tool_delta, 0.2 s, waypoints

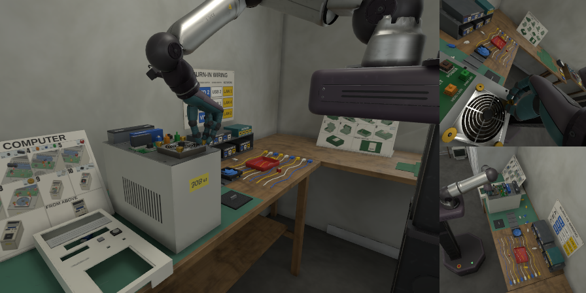R -45 148 620, 0 100 0, 71 0 70, 7, tips 16 35 125, 24 57 125, 6 57 125, -10 40 59, -21 40 53. Base. Camera 422, 0 26 97, 100 0 0

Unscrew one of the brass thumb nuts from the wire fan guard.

R500501500499500420493t499514495i499495498m500494497r500501499l500501498 B500500500
